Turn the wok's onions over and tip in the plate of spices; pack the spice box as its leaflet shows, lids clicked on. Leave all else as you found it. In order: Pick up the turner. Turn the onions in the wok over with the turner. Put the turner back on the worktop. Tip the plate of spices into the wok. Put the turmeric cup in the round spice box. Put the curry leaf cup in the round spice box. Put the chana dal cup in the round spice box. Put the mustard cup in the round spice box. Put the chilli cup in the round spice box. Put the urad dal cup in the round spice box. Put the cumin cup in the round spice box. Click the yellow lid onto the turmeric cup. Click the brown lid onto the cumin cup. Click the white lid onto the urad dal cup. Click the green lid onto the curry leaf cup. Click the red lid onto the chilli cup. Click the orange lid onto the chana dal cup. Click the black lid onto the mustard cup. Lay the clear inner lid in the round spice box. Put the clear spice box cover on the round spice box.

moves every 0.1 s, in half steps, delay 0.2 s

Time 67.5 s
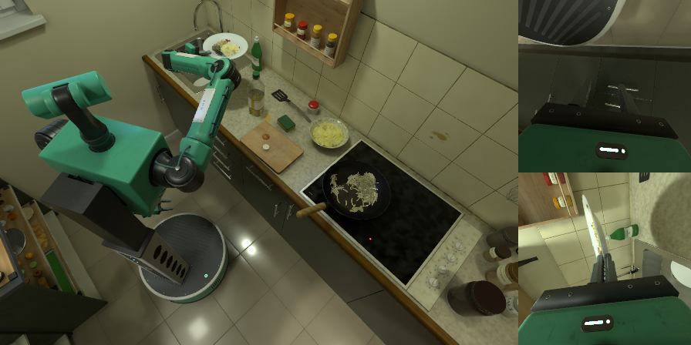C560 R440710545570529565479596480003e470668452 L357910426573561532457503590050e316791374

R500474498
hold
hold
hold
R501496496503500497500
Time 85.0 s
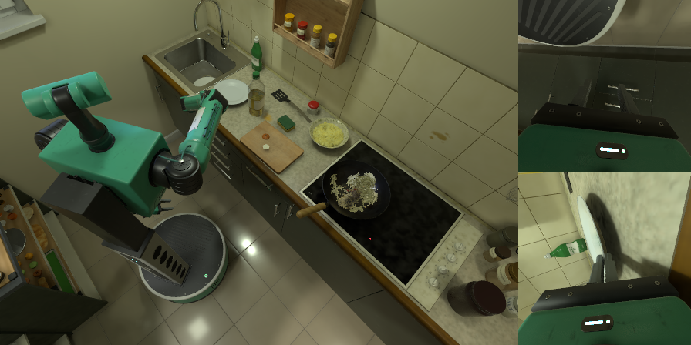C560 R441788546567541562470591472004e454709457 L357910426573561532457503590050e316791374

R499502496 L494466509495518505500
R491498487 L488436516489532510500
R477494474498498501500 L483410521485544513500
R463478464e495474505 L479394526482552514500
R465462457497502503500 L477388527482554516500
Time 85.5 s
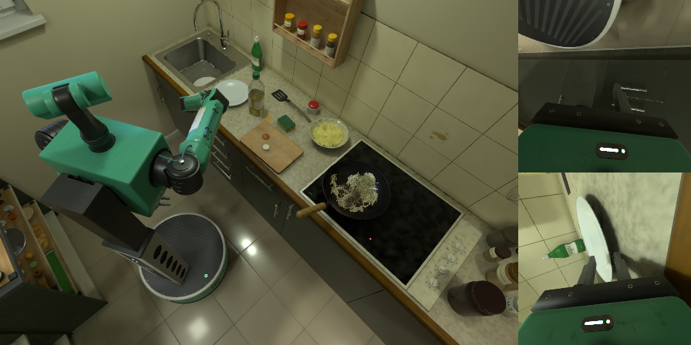C560 R439789545566543562468590471034e454709457 L355900429574566516473507596033e306789370

R495456435490508514500 L473386526485556521500
R533460413482514524500 L473384528487558521500
R560466397476518531500 L471384534489558522500
R568474391473520537500 L469384536490556524500
R568476389473522537500 L466382537492556525500
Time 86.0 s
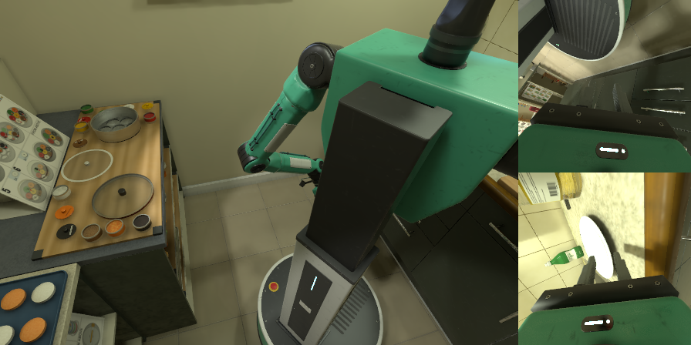C545 R709664484581557517444582490034e698581409 L588754447537577447564521574033e499666433

R505476370494522547500 L488382551507558525500
R506476372496522547500e573474377 L489382554509558525500
R506476372498520546500e564478367 L492382556512558524500e547468610
R503474371500520548500e557486355 L492380558516558521500e549444632
R503476371502522547500e546494345 L492380558515558519500e553420645
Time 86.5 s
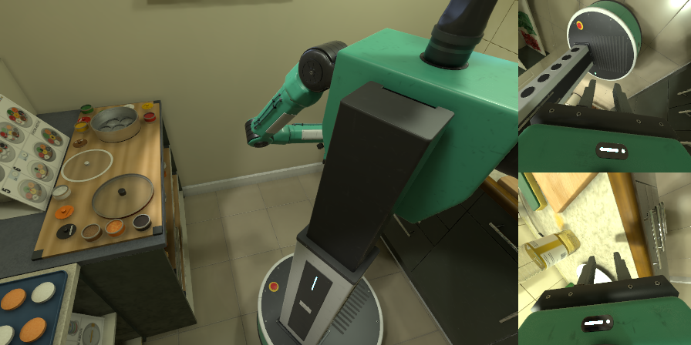C545 R711658451552586501414552500034e721571379 L586723460489583446587534536033e503660461

R501478371501520545500 L493378560517558518500e559406640
R496486375499518544500 L495382561519556518500e563404620
R488500385497514536500 L496392557520550513500e556408597
R482514399495510528500 L497402550517544510500e547416577
R474526410491506521500 L498408548517542508500e545410569
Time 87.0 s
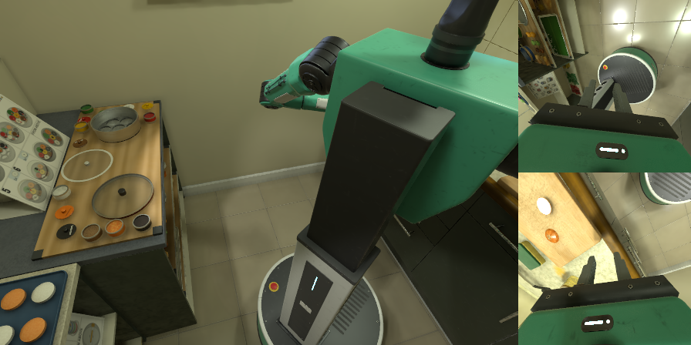C545 R711653417513599496402514516034e732569339 L585693475454586476589546497033e517639495

R469538415487500514500 L501408549518542506500e547390568
R467548420484498510500 L503406551518544506500e543380563
R461558421484496508500 L503402551519546503500e538378550
R458564418481494507500 L504396553521548501500e529374538
R454568413481492505500 L506388554522550498500e515374527
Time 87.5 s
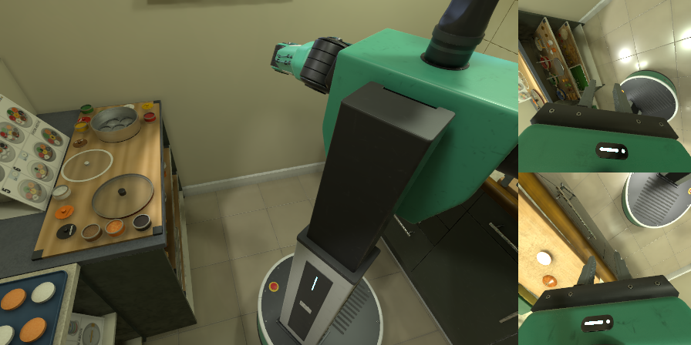C545 R703663394498599486402500517034e732574320 L585668488447584511579553470033e528612514

R451572409481492505500 L507382558524550498500e498378517
R449574410481492505500 L498386554514534490500e459390502
R449574410479492506500 L484396543492506479500e413400484
R449572410478492504500e492560494 L472408534473480470500e379430465
R448574412480492503500e489572488 L466416529466466464500e370468453
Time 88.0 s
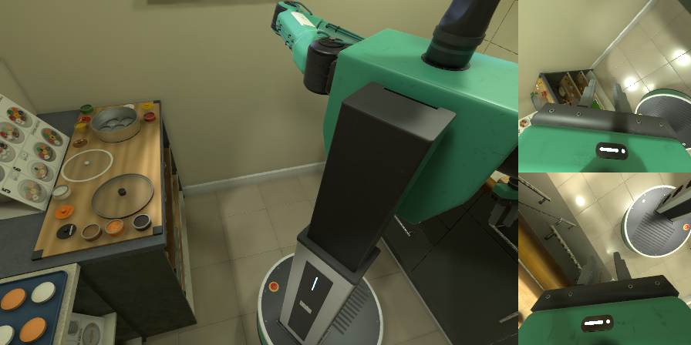C545 R692681373495595470401498511034e731583317 L586641501461582543567557452033e527579520

R442578420483498507500e484580486 L468420527465462460500
R432580437488504509500e483576498 L470420527468460457500
R419582459495512512500e485570512 L475432523473466461500
R408582487502520516500 L482450517483476474500
R402578511507528519500 L490470511490486486500
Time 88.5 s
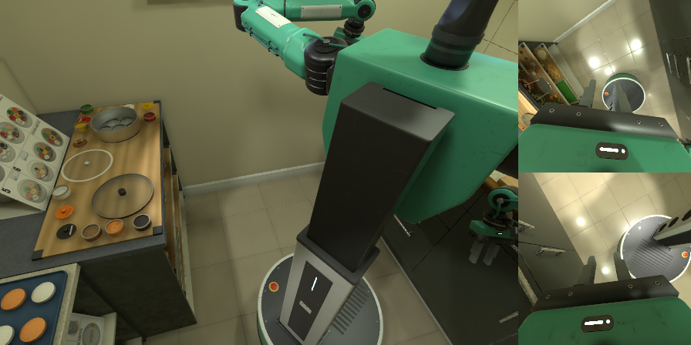C545 R674704350489588454401492509034e728601315 L578616511490599507594511467033e494571508

R400576528511532520500 L499488502497494495500
R398572537516536521500 L501496498499498498500
R397570541518538520500e468568511
R397570541518538520500e463568510
R398570543518538520500
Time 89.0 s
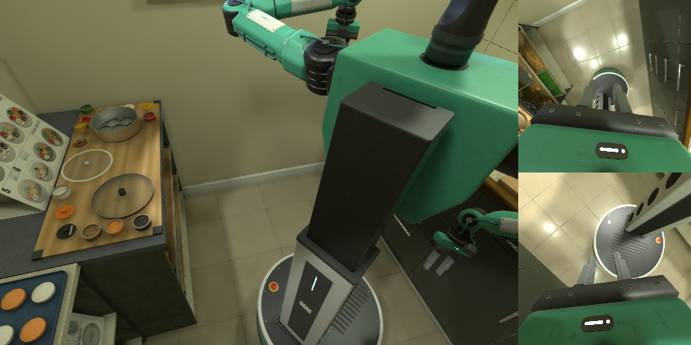C545 R650723355465587465408476532034e722621320 L576611513500600500597500475033e486572503

R400568543518536520500
R402568544519536518500
R403570546520538513500 L499498498
R404570546523538510500e427576488
R406570545525538510500
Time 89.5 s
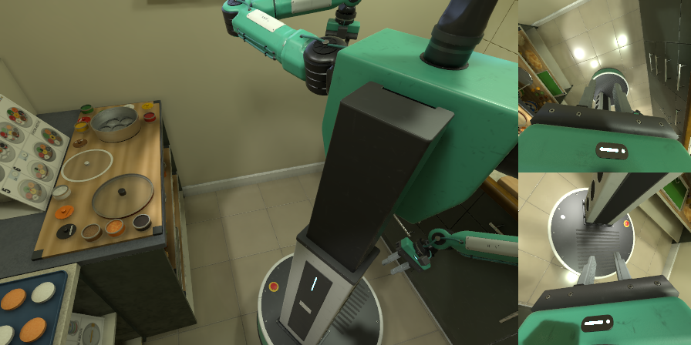C545 R623742366442581493429455554034e709641321 L576611513500600500597500475033e486572503

R406568545525538508500
R408568545526536506500
R410570544526536504500
R412570544526538504500
R412570542526538504500
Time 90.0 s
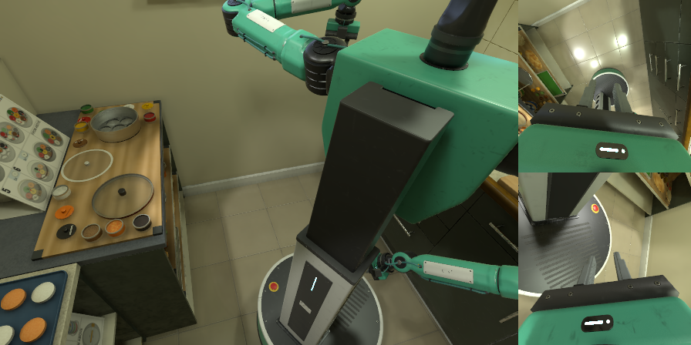C545 R594763379440572533457435563034e684662315 L576611513500600500597500475033e486572503

R414568541526538504500
R419564540524536504500
R434552534519530503500e369524553
R457534524515520500500e400512545
R476518510508512500500
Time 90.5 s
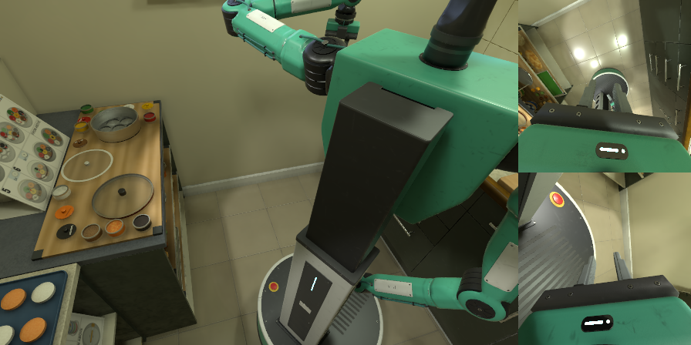C545 R572780389451560564479421558034e645675318 L576611513500600500597500475033e486572503

R493508504
hold
hold
hold
hold
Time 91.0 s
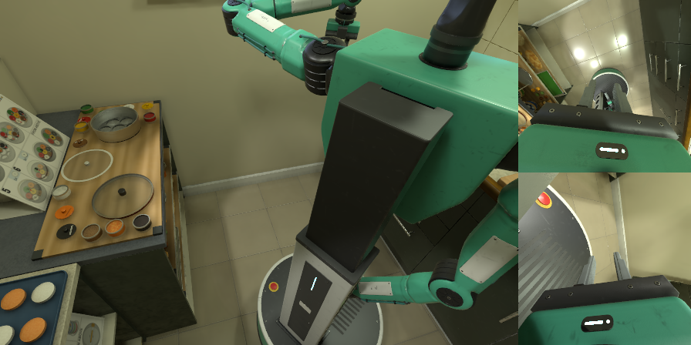C545 R566785393458554572486417554034e631677325 L576611513500600500597500475033e486572503

hold
R503502497 L500496494
hold
hold
L501498496
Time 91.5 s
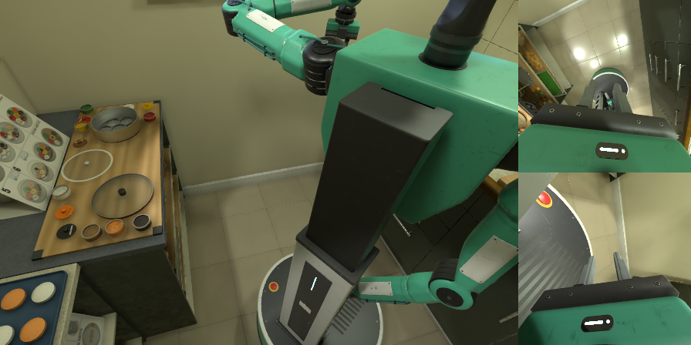C545 R566785393458555572485417554034e631677325 L576611513500600500597500475033e486572503

hold
hold
R502492499e500492500 L499490498e500492500
R502478499e500478500 L499476498e500478500
R499464498e500464500 L501462496e500464500
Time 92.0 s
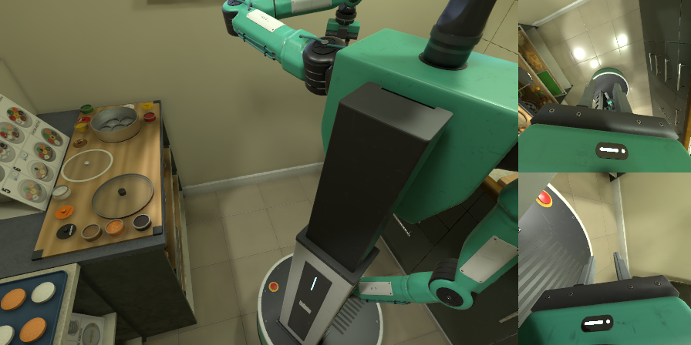C545 R566785393458555572485417554034e631677325 L576611512500600500597500475033e486572503

R499458498e500458500 L501456496e500460500
R499462498e499460502 L499460496e500460500
R501474498e499472504 L499472496e500472500
Re499488502
hold
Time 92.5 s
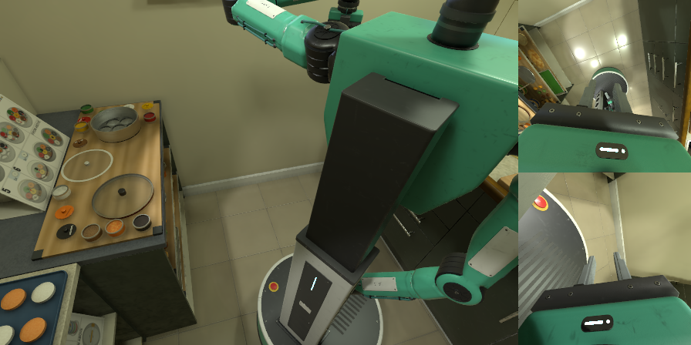C545 R566776393458555572485417554034e631669324 L576601512500600500597500475033e486564503

R498498501
hold
hold
B501500501
B503501504
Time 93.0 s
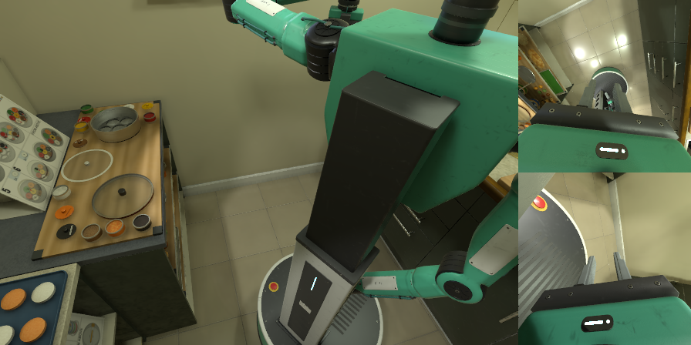C545 R566775393458555572485417554034e631667325 L576601512500600500597500475033e486562503

B506503510
B510505516
B515506521
B519508527
B523509533
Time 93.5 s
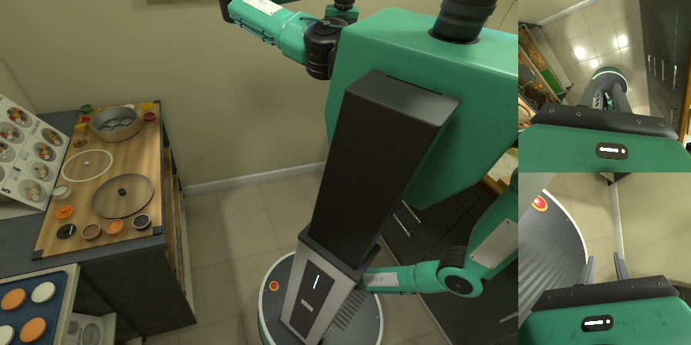C545 R566775396455555571483417554034e633667329 L572600515500600500598500478033e483562503

B526511538
B529513544
B532515549
B536516554
B539517558
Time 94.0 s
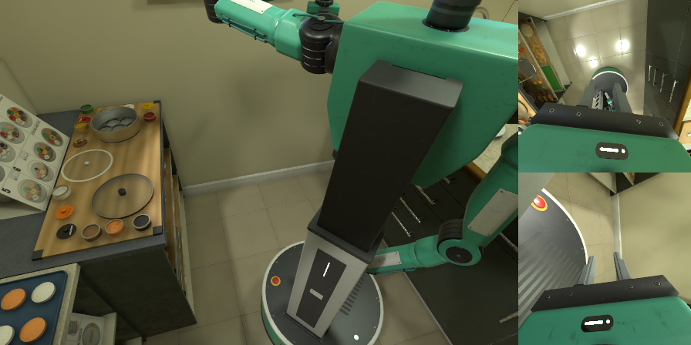C545 R567775408446555564476417551034e642667349 L556600527500600500600500492033e471562503

B542519562
B545520566
B547521570
B548523573
B550524576
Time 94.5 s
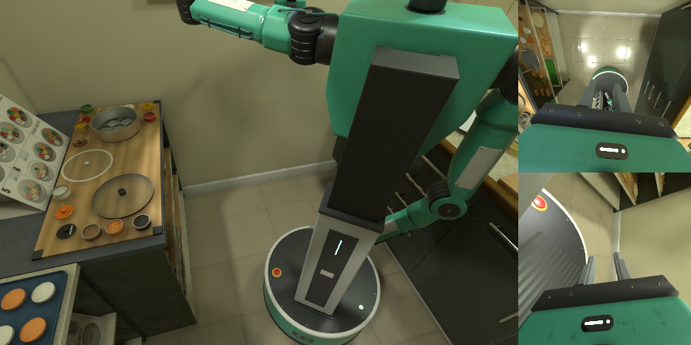C545 R565775429432555550465417544034e651667387 L527601542500600500599500515033e450562499

L499498496 B553525579
B554526581
B555527583
B556527584
B557527585
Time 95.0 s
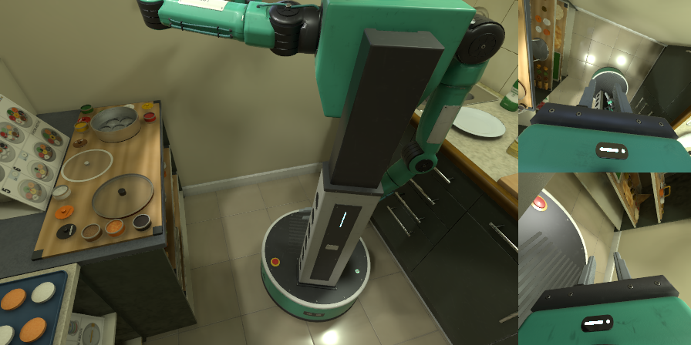C545 R555775452421555528454417532034e649667437 L486601550500600500590500543033e425562486

B557527586
B557527587
B557528587
B557528586
L501498498 B556527585
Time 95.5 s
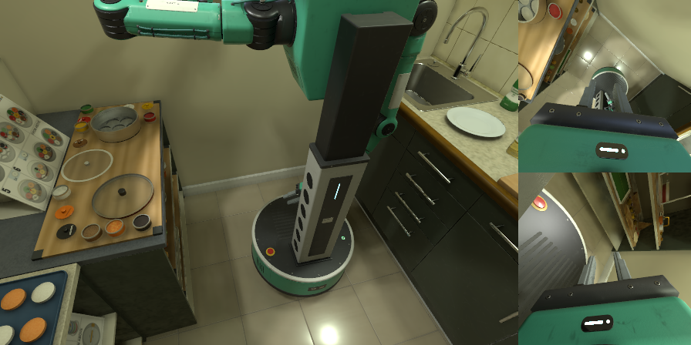C545 R537775474416555501446417516034e632667489 L440601545500600500572500570033e403562465

B555526583
B554526581
B553525579
B551524577
B549523574
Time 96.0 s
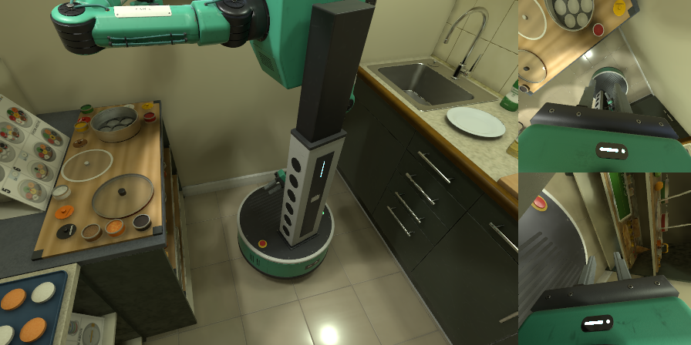C545 R514775489420555475444417498034e599667532 L400601526500600500546500589033e389562438

B547522571
B545521567
B542519563
B540518559
B537516555
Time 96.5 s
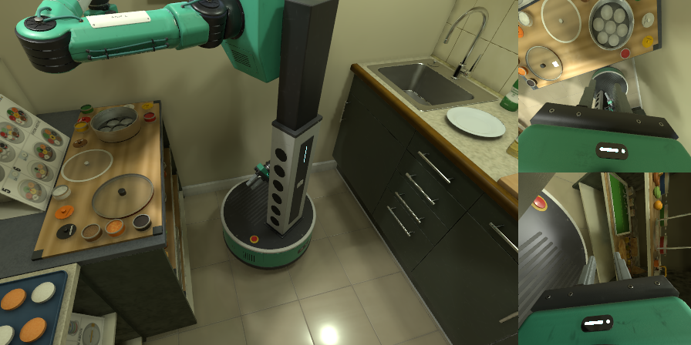C545 R491775495430555455446417483034e560667560 L371601500500600500521500598033e384562412

B533515550
B530513545
B527512540
B523510534
B519508528
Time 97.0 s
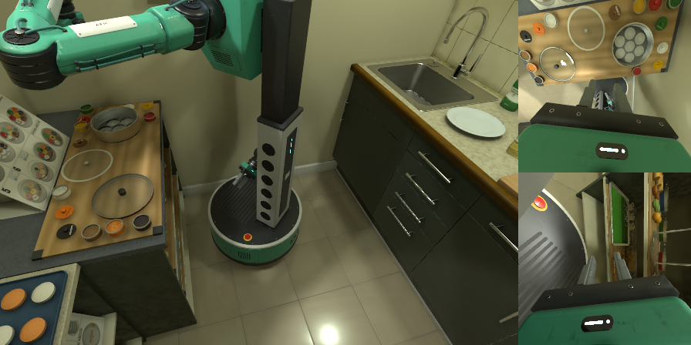C545 R474775495439555442451417473034e528667573 L356601478500600500502500600033e385562393

B516506523
B512505518
B508503511
B504502505
hold
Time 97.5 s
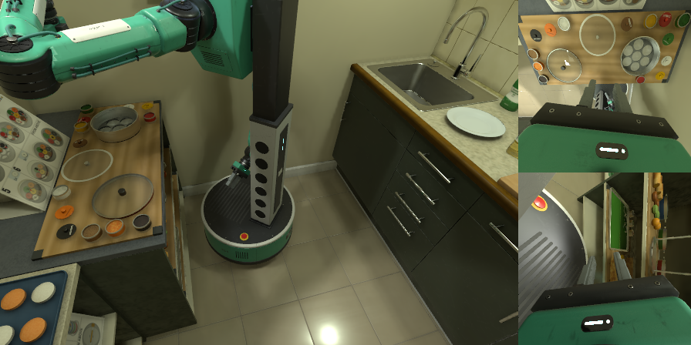C545 R466775494445555437453417469034e511667577 L350601466500600500493500600033e387562384

hold
hold
hold
hold
hold
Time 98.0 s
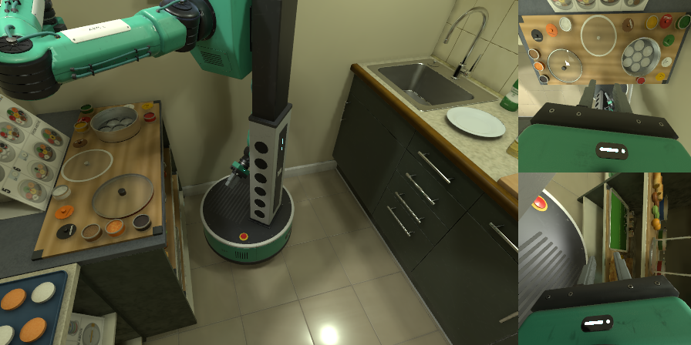C545 R466775494445555437453417469034e510667577 L350600465500600500493500600033e387562383

hold
L498508507500500500525
L488522518
L473542530500502500500
L461558541
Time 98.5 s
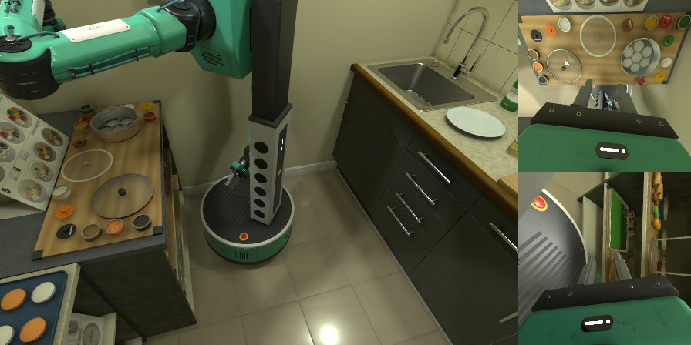C545 R466775494445555437453417469034e510667577 L348602466500600500493500600056e387562383

L455570549500502500500
L453572550
L453574550501502502500
L453572550e452504552
L453572550501502502500
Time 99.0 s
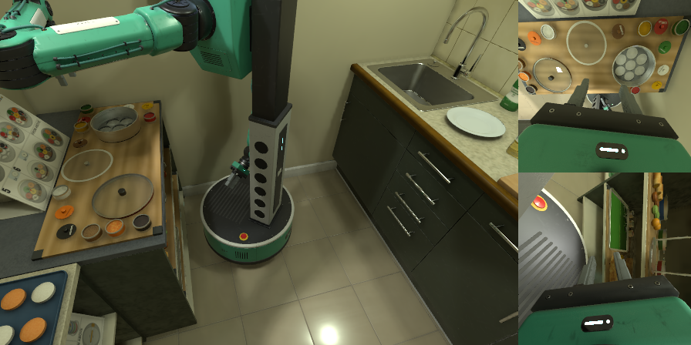C545 R466775494445555437453417469034e510667577 L338618476501600500494500600058e376562393

L451572550501502502500
L454574551501502502500
L452574552501504502500
L451574550
L451572550e462522568
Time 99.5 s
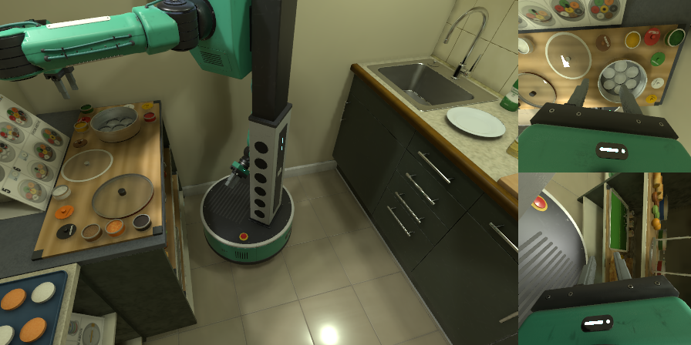C545 R466775494445555437453417469034e510667577 L323640491501600500496500600058e363566408

L453572550501502502500
L454572551
L453574550501502502500
L456576547
L469580533502502501500e487542559
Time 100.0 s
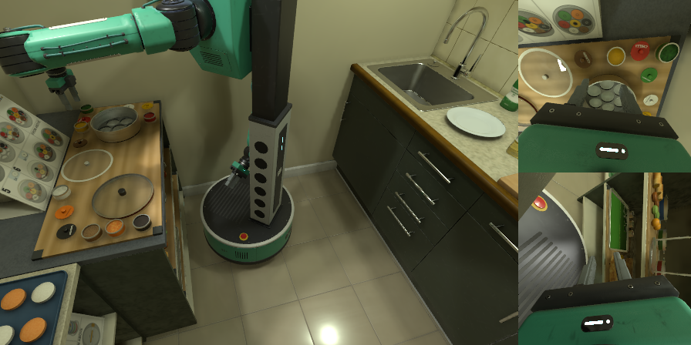C545 R466775494445555437453417469034e510667577 L310661504501600499498501600058e353573426

L482582519e492540548
L494564508
L501540502
L502516499
L502504501500500500500
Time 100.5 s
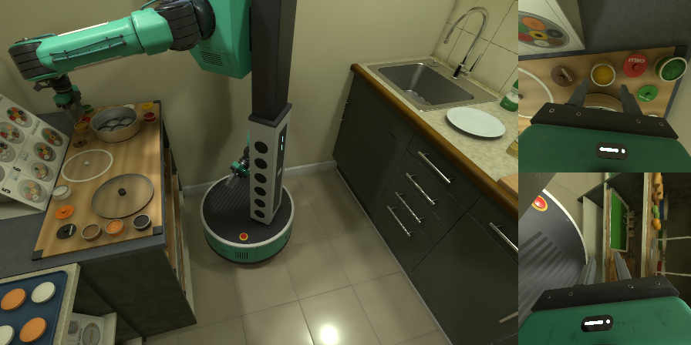C545 R466775494445555437453417469034e510667577 L303681510500600500499500600058e350584441

L502498501
hold
hold
hold
hold
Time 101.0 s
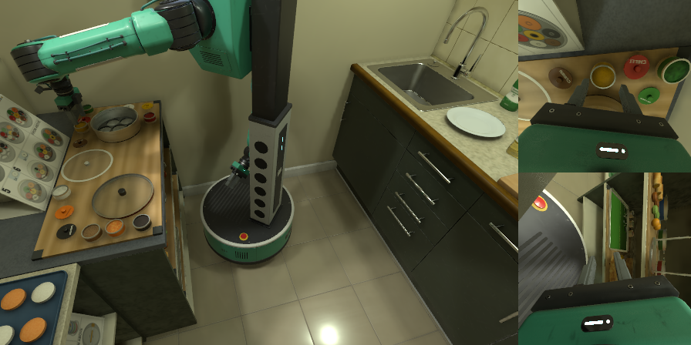C545 R466775494445555437453417469034e510667577 L303682510500600500499500600058e350586441

hold
L502506499500500500505
L501516496
L501528496
L501536498
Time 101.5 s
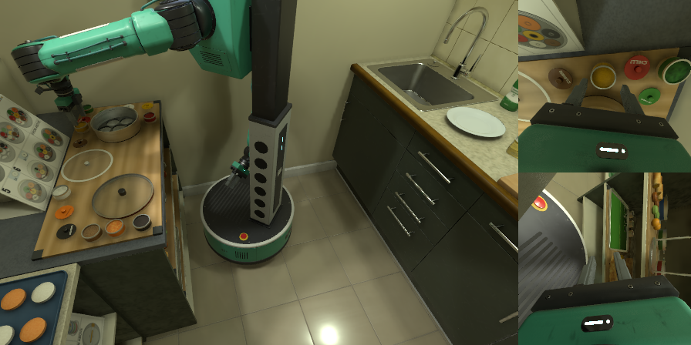C545 R466775494445555437453417469034e510667577 L303684510500600500499500600063e350586441

L504534499
L502522499
hold
hold
hold
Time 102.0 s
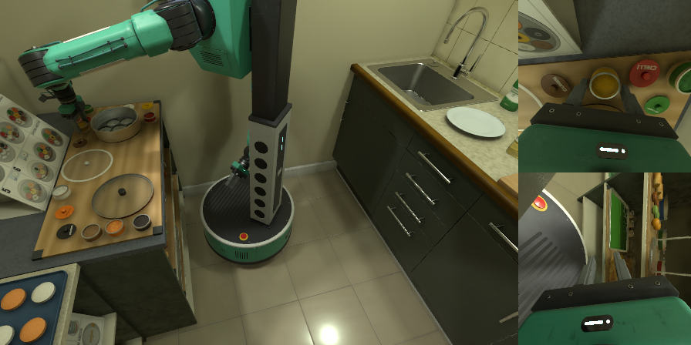C545 R466775494445555437453417469034e510667577 L303692509501600500499500600063e351591443

L502498501
hold
L501498502
hold
hold
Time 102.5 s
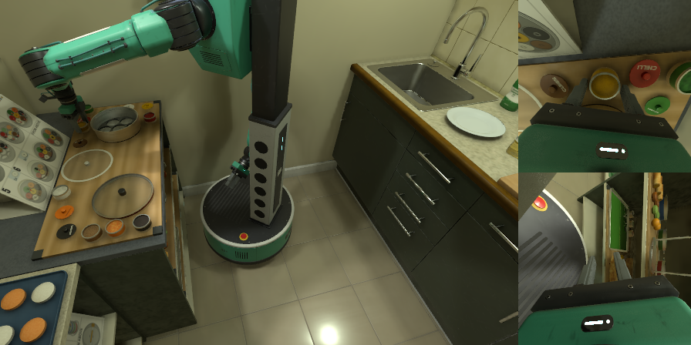C545 R466775494445555437453417469034e510667577 L303692509500600500499500600063e351591443

hold
L504498501500500500474
hold
hold
hold
